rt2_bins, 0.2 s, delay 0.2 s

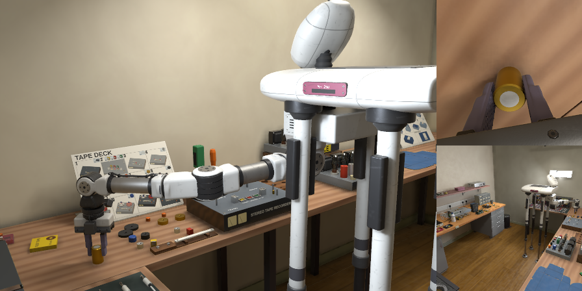R 526 629 36, 0 0 -100, -61 -79 0, 34. Base. Camera -645 959 610, 81 -56 -21, -57 -82 -3

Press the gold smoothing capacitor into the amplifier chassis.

0 128 123 148 128 128 131 200 128 128 128
